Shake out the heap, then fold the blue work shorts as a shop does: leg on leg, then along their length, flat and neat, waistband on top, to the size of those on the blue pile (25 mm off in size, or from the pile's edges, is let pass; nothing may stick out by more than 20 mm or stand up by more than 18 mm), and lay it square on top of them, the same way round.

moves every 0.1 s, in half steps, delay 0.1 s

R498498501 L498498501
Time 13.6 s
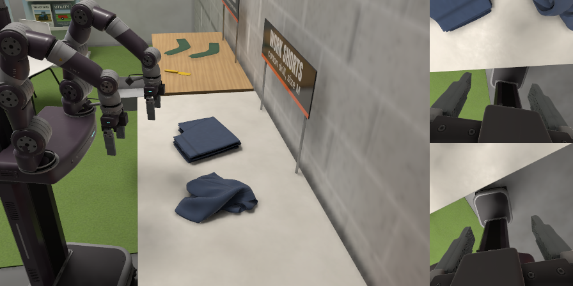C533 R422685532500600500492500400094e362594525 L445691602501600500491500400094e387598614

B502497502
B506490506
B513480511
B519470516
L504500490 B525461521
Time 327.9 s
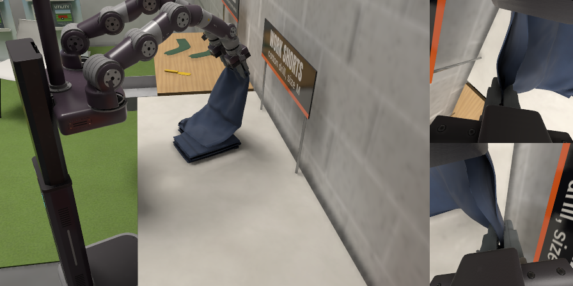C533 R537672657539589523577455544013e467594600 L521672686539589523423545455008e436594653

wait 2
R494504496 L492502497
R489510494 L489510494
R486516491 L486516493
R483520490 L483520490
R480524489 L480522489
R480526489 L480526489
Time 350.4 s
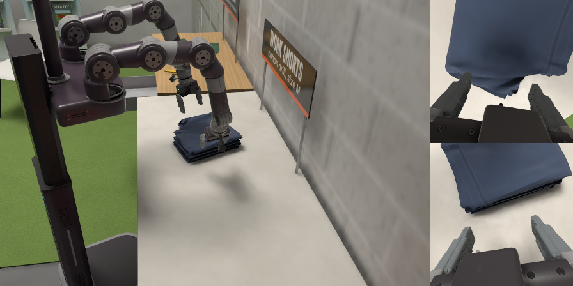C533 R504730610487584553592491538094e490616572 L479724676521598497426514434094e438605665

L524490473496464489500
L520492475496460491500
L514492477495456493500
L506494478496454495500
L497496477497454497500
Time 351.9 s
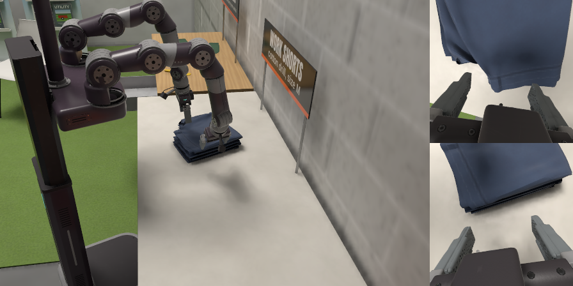C533 R504731610487584553592491537094e490617572 L472723652509599508532504405094e442601644

L470498463491476510500
L477500468490480508500
L483498474491486506500
L487498484495492504500
L493498492497496503500
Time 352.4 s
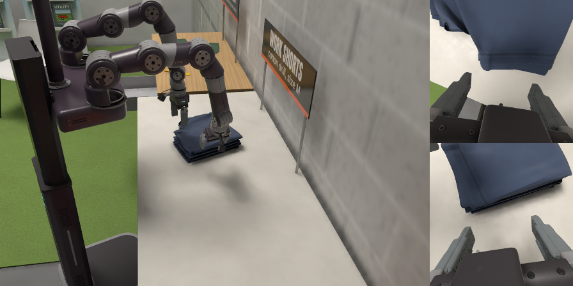C533 R504730610486583553592491538094e490616572 L466723643501600501549500413094e442600640

L495498498498498501500
hold
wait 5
L496498501
hold
hold
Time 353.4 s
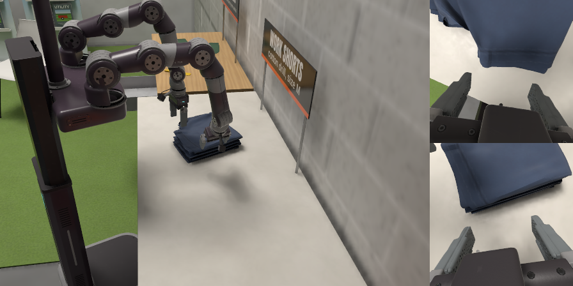C533 R504730610486584553592491538094e490616572 L465723642500600500550500413094e442599640

R495498498 L498504501500500500491
R492498497 L500510500500500500482
R490500497 L500514500
R490500497 L500514500500500500491
R488500496 L502518499
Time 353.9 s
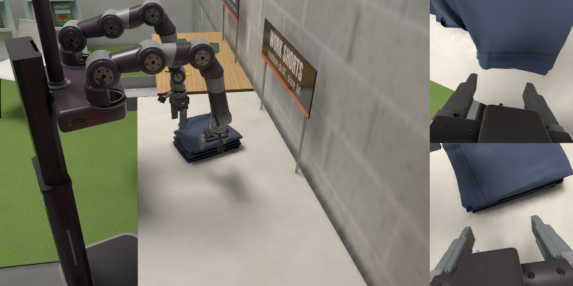C533 R503730609486584553592491538094e490616571 L466725642499600500550500413067e442601640

R487502494 L501520497499500498491
R485502495 L501522497
R485502495 L502524499502500499490
R487500494e490504496 L502526499
R486502493e484506493 L503526497500500500491e499518498
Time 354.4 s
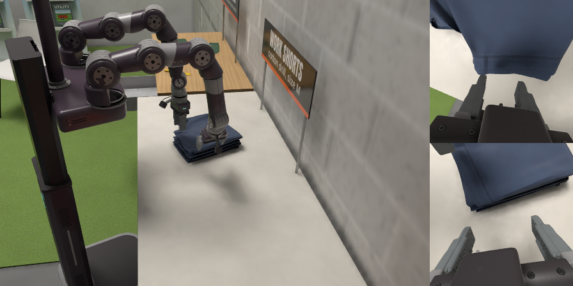C533 R500731608486584553592491537094e490616571 L467731642500600500550501413048e444607639

R484500493e484506493 L501526497e500516500
R485498495e490502496 L504524499499500498491e503516501
R484502493e492504497 L502528499
R487502494e491504495 L502526499500500500491e501518502
R487502494e492506497 L502524499
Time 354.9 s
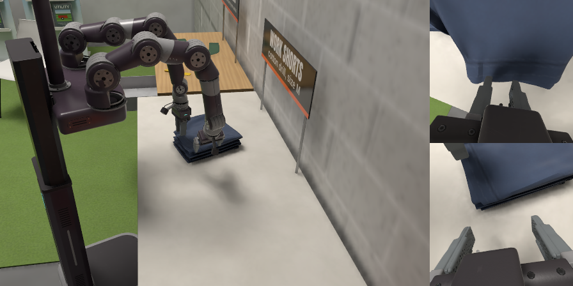C533 R497732606486584553592491537094e486617569 L468739641500600500550500413021e445615639

R490500496e492504497 L502520499499500498491e500516500
R490500496e492504497 L497518499e500514500
R492498497e496502500 L498514501
Re500504500 L498514501
R494500500 L498514501
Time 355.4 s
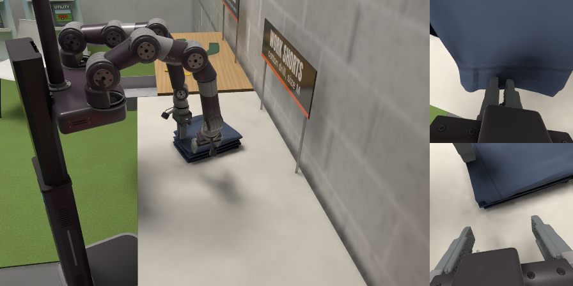C533 R495733605486584553592491538094e484618568 L469744641500600500550500413012e445620639

L498510501
L498510501
L498506501502500499500
L497504499
L497502499
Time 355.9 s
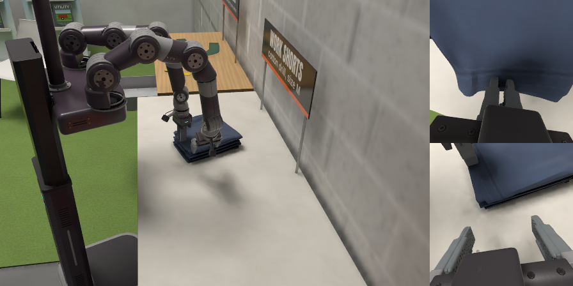C533 R495733605486584553592491537094e484618568 L469747641500600500550500413012e446623639

hold
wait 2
L496504501
L496508501
hold
hold
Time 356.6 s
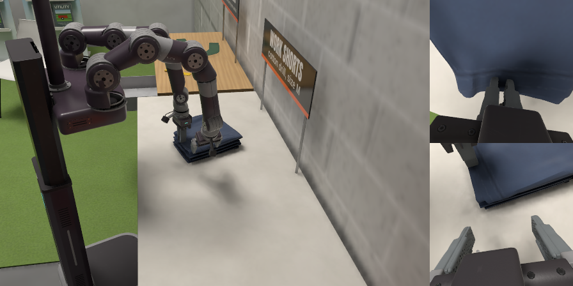C533 R495733605486584553592491538094e484618568 L468748641500600500550500413012e446625639

hold
L497500499
L498502501
L498502501
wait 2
L498502501
L498504501
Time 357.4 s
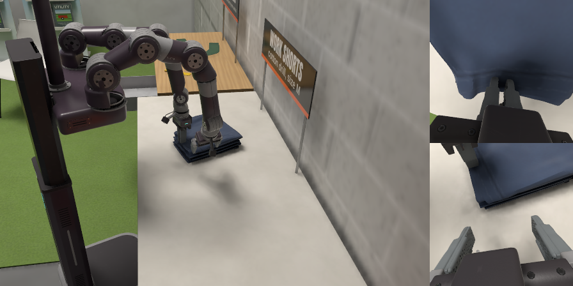C533 R495733605486584553592491538094e484618568 L469749641500600501550500413012e446625639

hold
hold
L497504499
L497506499
hold
hold
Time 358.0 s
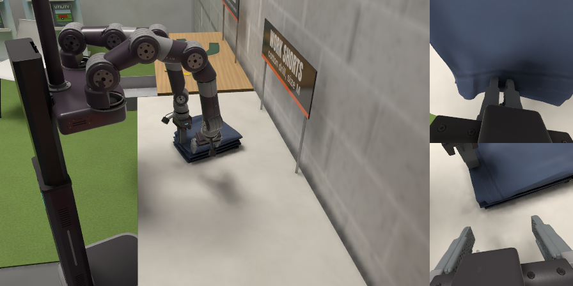C533 R495733605486584553592491538094e484618568 L469749641500600501550500413012e446626639

L496506501498500501505
L495506504498500501509
L493506505
L492506507500500500506
L492506507
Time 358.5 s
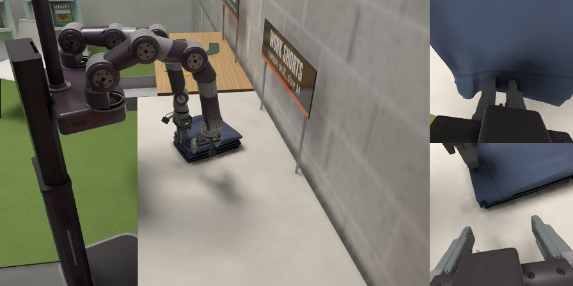C533 R495733605486583553592491537094e484618568 L469749641500600500550500413020e446626639

L492506507500500500506
L490506508
L490506508501500502505
L490506508
L490506508501500502506
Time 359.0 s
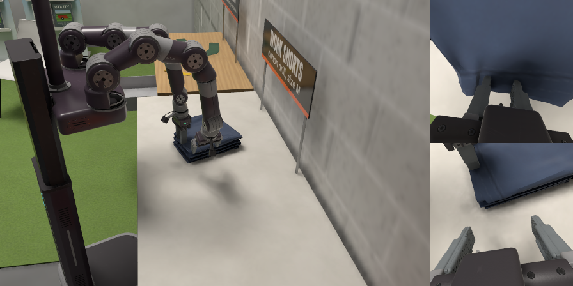C533 R495733605486583553592491537094e484618568 L468749643501600500550500413034e446626640

hold
L491506506
L491506506
hold
hold
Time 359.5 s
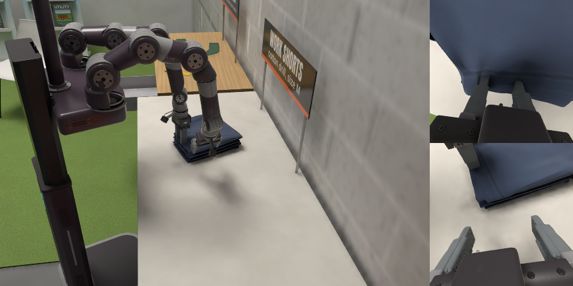C533 R495733605486583553592491537094e484618568 L468749643501600501550500413040e445625641

L491506506498498501504
L490506506498498501507
L491506506501500502500
L491506506501500502505
L491506506
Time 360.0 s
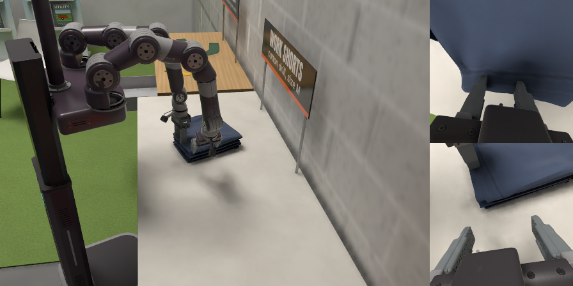C533 R495733605486583553592491538094e484618568 L467749644501600500550500414046e445625642

L491506506501500502505
L490506506
L491506506500500500504
L490506506
L490506506499500503505
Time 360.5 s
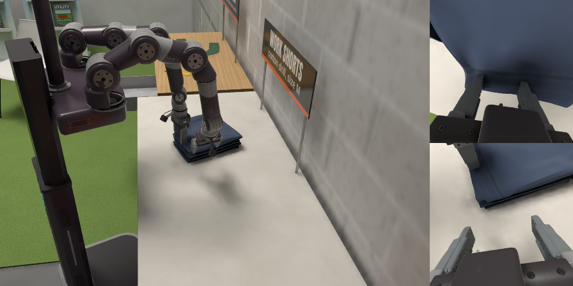C533 R495733605486583553592491538094e484618568 L467749645501600500550500414057e445625642

hold
L491506506
hold
hold
hold
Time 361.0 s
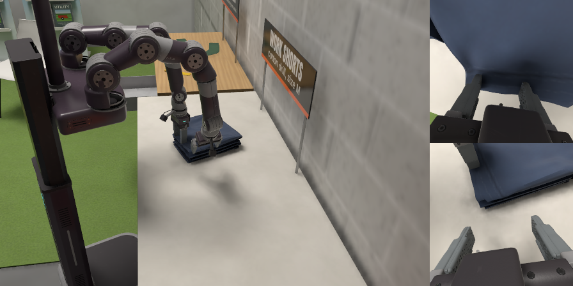C533 R495733605486583553592491537094e484618568 L466749646500600500550500413062e445625643

L491506504500500500503
L491506506500500500506
L490506506
L491506506501500502504
L491506506
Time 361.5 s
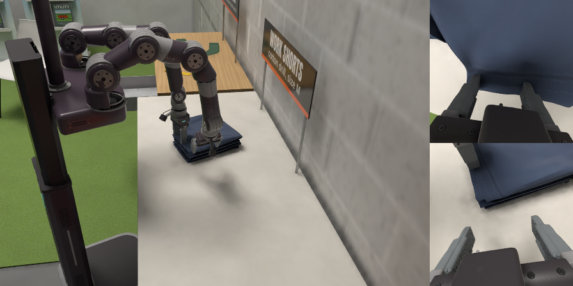C533 R495733605486583553592491538094e484618568 L466749647501600500550500413070e445625644

L491506506501500502503
hold
L491506504
hold
hold
L493506503
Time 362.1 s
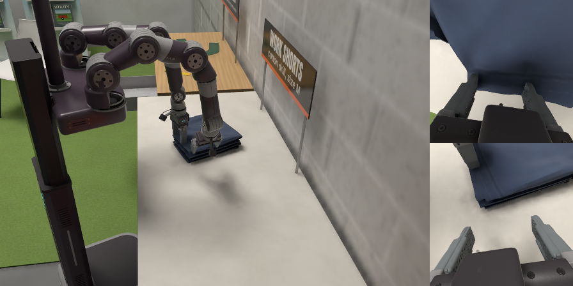C533 R495733605486583553592491537094e484618568 L465749647501600501550500413073e445625644

hold
hold
L493508503
hold
L493508503
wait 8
L493502503
L493494503
L493486503499500503500
L494476500
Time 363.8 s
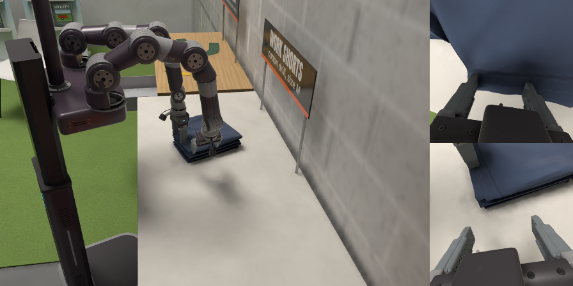C533 R495733605486584553592491538094e484618568 L465749648500600500550500413074e445624644

L496470500
L497470499
L498472501
L498476501500498500495
L498480505
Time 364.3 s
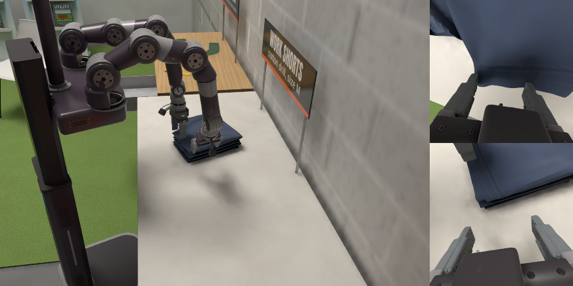C533 R495733605486583553592491538094e484618568 L465742648500600500550500413074e444618644

L500482511500500500496
L500482517
L499484524498500501495
L499484529
L501486530500500500495
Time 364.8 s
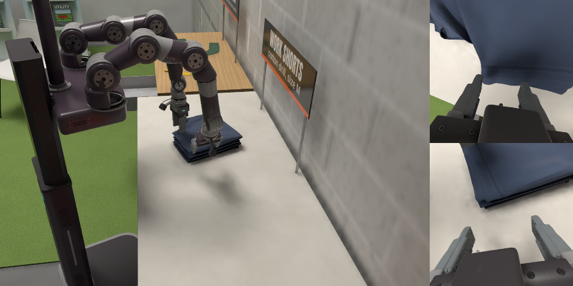C533 R495733605486583553592491538094e484618568 L465737651499600500551500414059e443614647

L501488530
L500490528500500500495
L499490524
L500492517
L499496509
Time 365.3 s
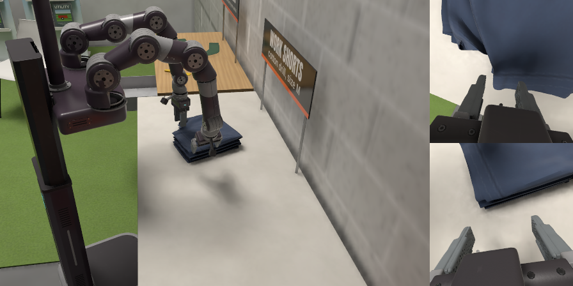C533 R495733605486584553592491537094e484618568 L466735658499600499550500414049e442612652

hold
hold
hold
L501502502500500500494
L507504506500500500488
L512506508499500498500
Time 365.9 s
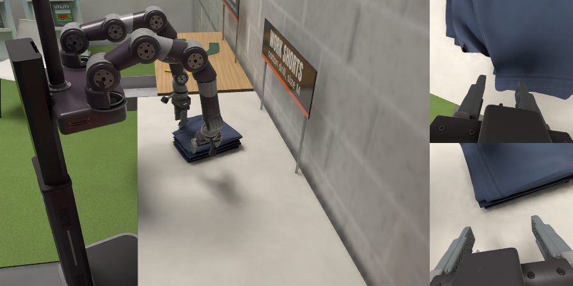C533 R495733605486584553592491538094e484618568 L466734660499600499551500414049e442612653

L517508510499500496493
L518510512
L520512511497500499494
L520512511497502497500
L518514512497500497494
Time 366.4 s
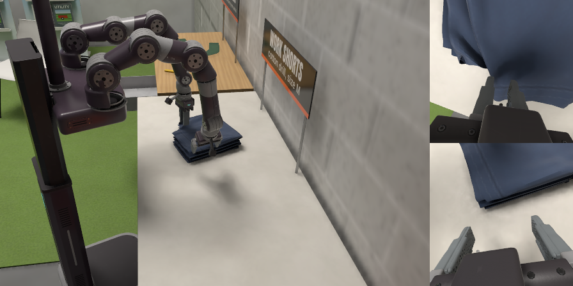C533 R495733605486584553592491537094e484618568 L471737662500600498550498414024e442617655

L518514512499500496500
L514514509499500498494
L511512506
L506512504499500498500
L501514502
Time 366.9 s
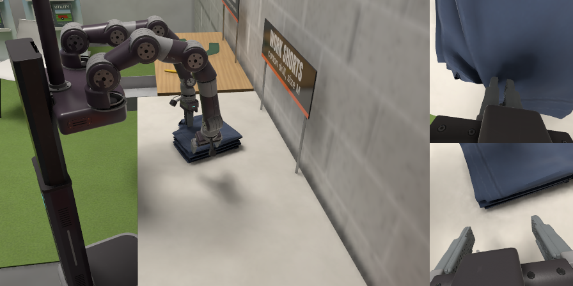C533 R495733605486584553592491537094e484618568 L476741665502600496550496414012e442623656

L498514501
L498512501
L498512501
L498510501
L497506499
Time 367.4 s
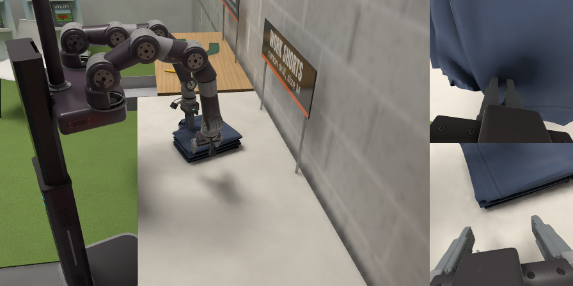C533 R495733605486584553592491538094e484618568 L476745665502600496550495414012e442627657

L497502499
hold
L498500501500500500497
L498500501500500500509
hold
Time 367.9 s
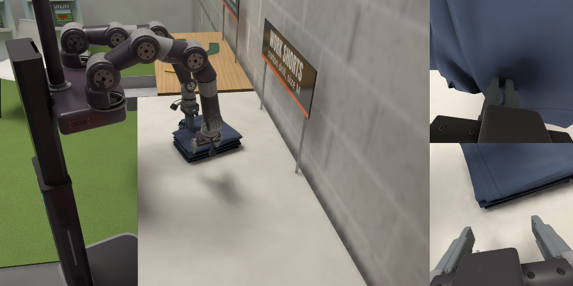C533 R495733605486584553592491538094e484618568 L476746665502600496550495414009e442628657

hold
hold
L497502499
L497506499
hold
hold
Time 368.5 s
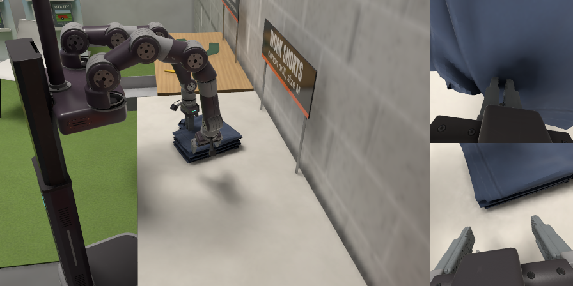C533 R495733605486584553592491538094e484618568 L476747665502600496550495414011e442629657

hold
L496502501
hold
L497502499
hold
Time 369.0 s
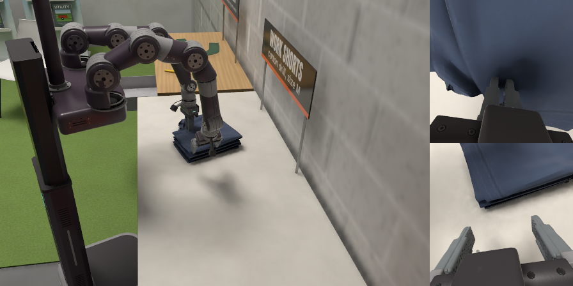C533 R495733605486584553592491538094e484618568 L476748665502600496550495414011e442630657

hold
hold
L498502501
hold
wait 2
L497504499
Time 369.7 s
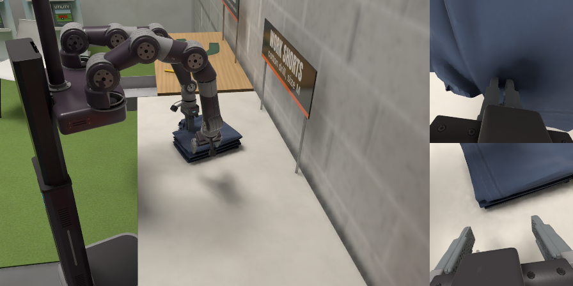C533 R495733605486584553592491538094e484618568 L476748665502600496550495414011e442630657

L497506499
hold
hold
L494504502500500500505
L495504504500500500510
L493504505
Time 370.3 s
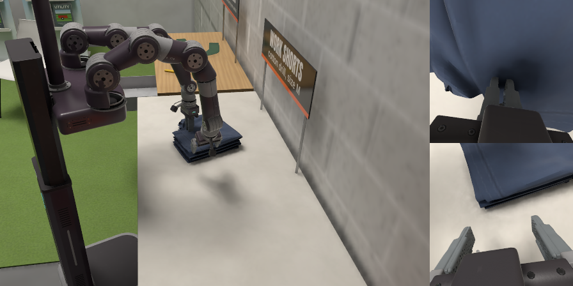C533 R495733605486584553592491538094e484618568 L476748665503600496550496414015e442630657

L492504507500500500505
L492504507
L492504507498500501506
L492504507
L492506507500500500505
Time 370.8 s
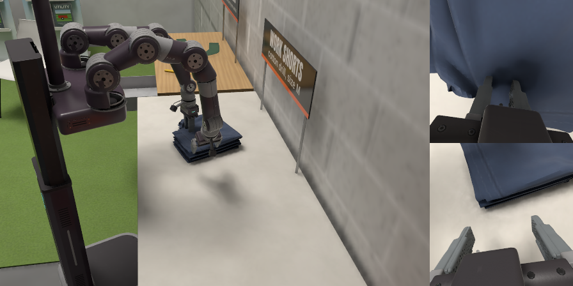C533 R495733605486583553592491537094e484618568 L476748666503600496550495413030e442630658

L492504507
L490504508500500500506
hold
L491504506498500501505
L491504506
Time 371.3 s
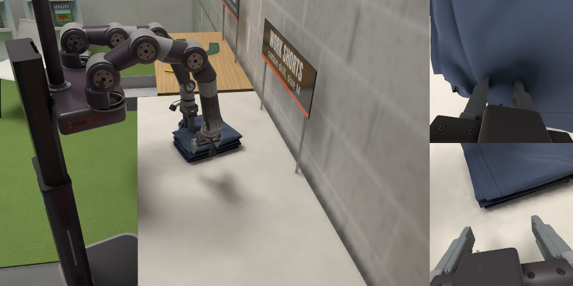C533 R495733605486583553592491538094e484618568 L475748668503600496550495413040e441630659

L492504507
hold
hold
hold
L493506503501498502505
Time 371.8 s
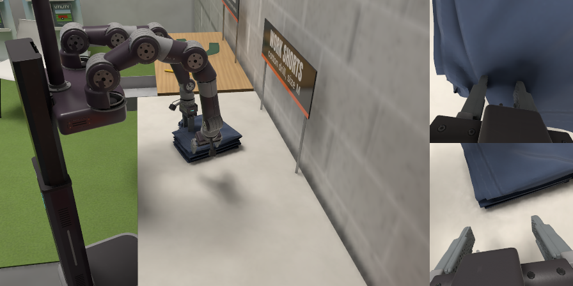C533 R495733605486583553592491537094e484618568 L475748669503600496549495413044e441630659

L491506506501498502509
L493504505500500500500
L493504505500500500505
L493504505
L493504505500500500504
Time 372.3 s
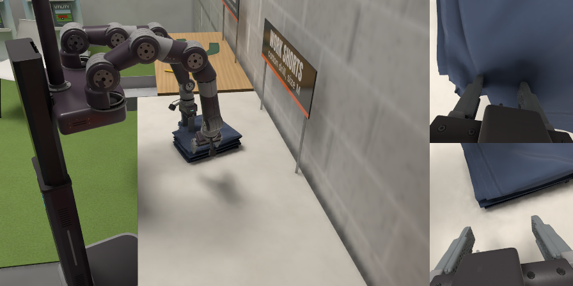C533 R495733605486583553592491538094e484618568 L474749669503600496550495413057e441630660

L493504505
L493504505500500500505
L491504506
L493504505499500503505
L493504505
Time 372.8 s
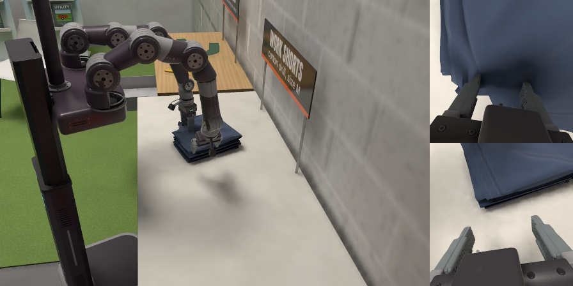C533 R495733605486583553592491538094e484618568 L473749670503600496550495413070e441630660

hold
L494504502500498500500
hold
hold
hold
L493504505500500500504
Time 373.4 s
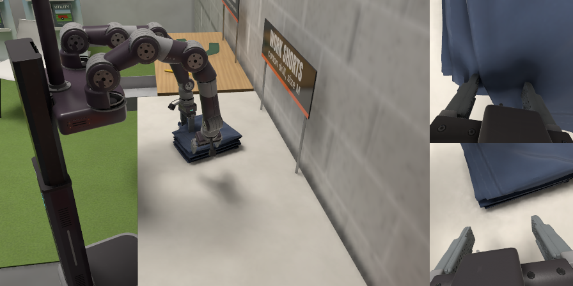C533 R495733605486583553592491537094e484618568 L473749671503600496550495414070e440630661

L491504506500500500508
hold
L493504505501500502504
L491504506
L491504506500500500505
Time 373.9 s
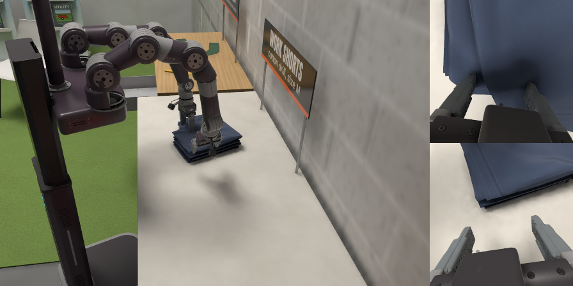C533 R495733605486583553592491538094e484618568 L473749671503600496550495413081e440630661

L491504506
L492504507500500500505
hold
L493504505501500502505
L493504505
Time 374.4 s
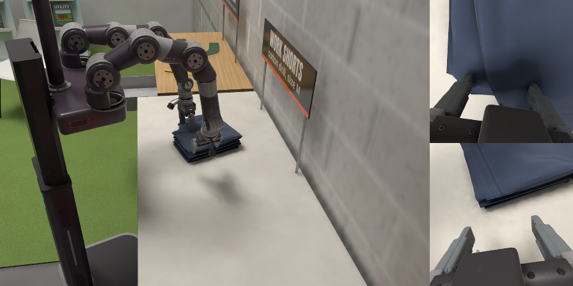C533 R495733605486583553592491538094e484618568 L472749672503600496550495413090e440630662

L493504505
L493504505
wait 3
L494506502
hold
hold
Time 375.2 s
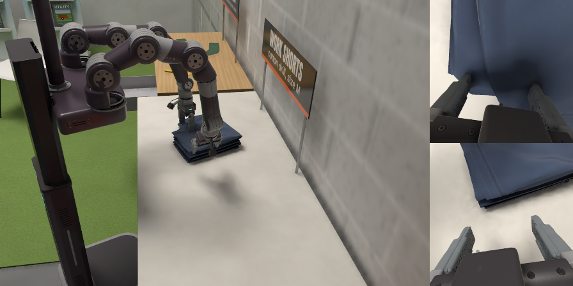C533 R495733605486583553592491537094e484618568 L472749673503600497550496413094e440630662

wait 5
L494498502498498501500
L494488502
L495478504
L496468501
L497464499
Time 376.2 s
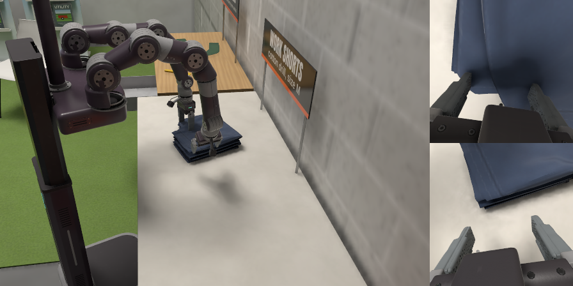C533 R495733605486584553592491538094e484618568 L472746673502600496550495414094e440628663

L497464499497500499500
L498472501
L498478501
hold
hold
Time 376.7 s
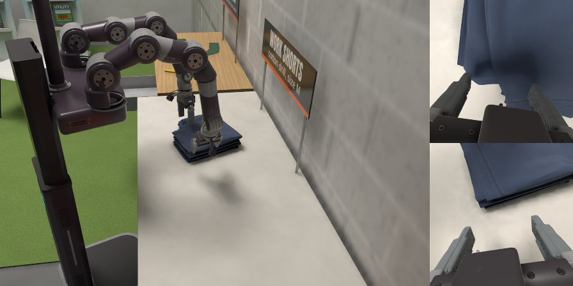C533 R495733605486584553592491538094e484618568 L472739673503600495550494414094e439620663

hold
L497498499
hold
L497498499
hold
L497498499
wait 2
L498494501503504501496
L498490501503508501492
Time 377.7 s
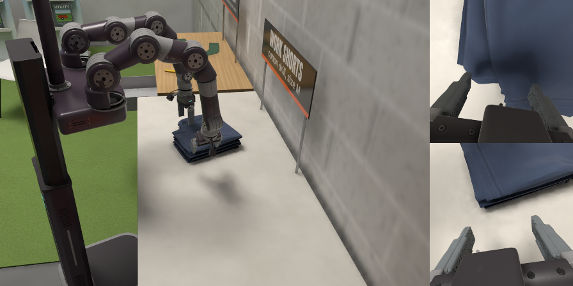C533 R495733605486584553592491538094e484618568 L472739673503600495550494414094e439620663

L499484503503512501500
L499482503503516501496
L500482504505518502500
L500484504505520502495
L500490504504522500500
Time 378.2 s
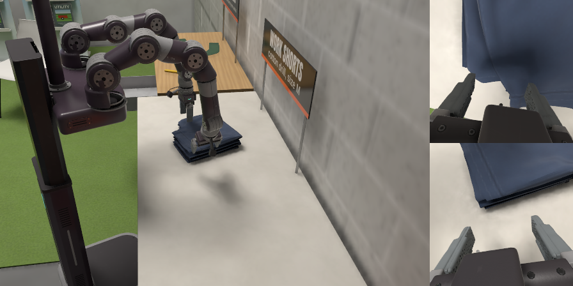C533 R495733605486584553592491538094e484618568 L472735674501600498538498408077e439617662

L500494504503522501493
L500498506503524501500
L500498506502526499494
L499498507500530500500
L499498509500532500493
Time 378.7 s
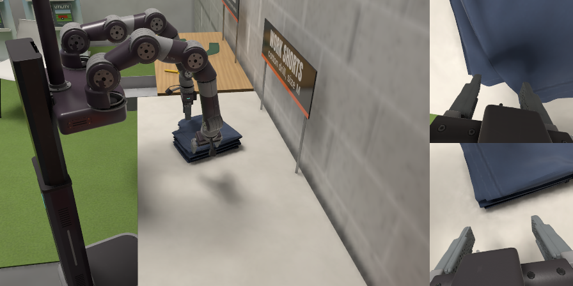C533 R495733605486584553592491538094e484618568 L472734675500600500517500401064e439616662

L502498510500534500500
L502498510500536500494
L502498510500538500500
L502500510500538500493
L500500511500538500500
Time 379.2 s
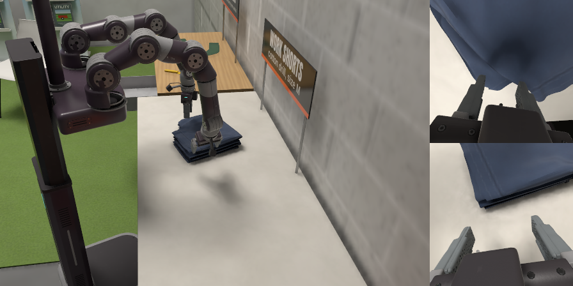C533 R495733605486584553592491538094e484618568 L473734678500600500484500401044e439617663

L502498510500538500494
L502498510500538500500
L502498510499538498493
L502498510499536498500
L500498511500532500494
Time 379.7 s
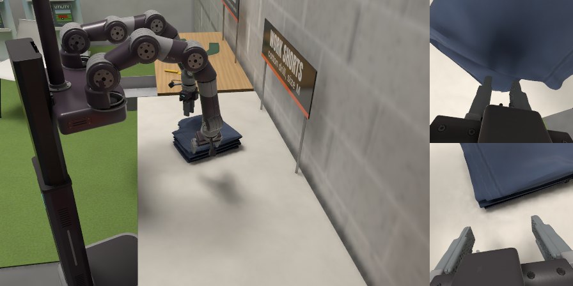C533 R495733605486584553592491538094e484618568 L474734681500600500450500413031e439619664

L499498509500530500500
L501498508500528500494
L500498506500524500500
L500498504500522500493
L500498504500518500500
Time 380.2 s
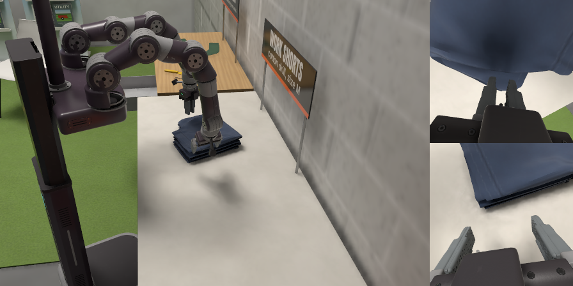C533 R495733605486584553592491538094e484618568 L475734683500600500430500428012e438620666

L499498503500512500500
L499498503
hold
hold
L497498499
B501500500
